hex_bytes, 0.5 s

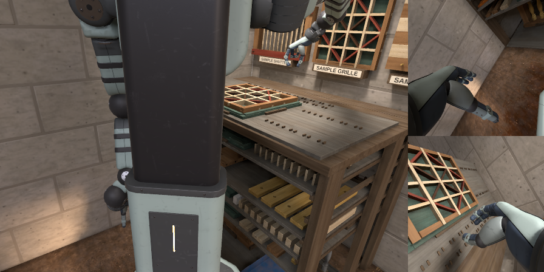R 391 146 1136, 0 100 -1, -77 0 64, 30, tips 12 18 104, 20 61 105, 5 61 105, -9 34 56. L -288 660 757, -3 100 7, 35 8 -93, 81, tips 13 10 103, 18 -89 104, 3 -89 105, -11 -90 102. Base. Camera 1150, 1 40 92, 100 -3 0

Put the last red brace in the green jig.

done
